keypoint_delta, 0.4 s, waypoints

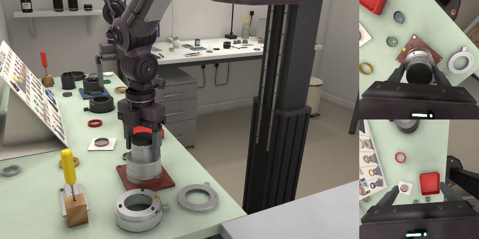R -186 296 985, 0 100 0, 91 0 41, 110. L -88 384 697, 0 100 0, 84 0 -54, 73. Base. Camera 471, 0 40 92, 100 -1 0

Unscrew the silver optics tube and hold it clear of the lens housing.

R500500500 L500501500474499517527499483 B500500500
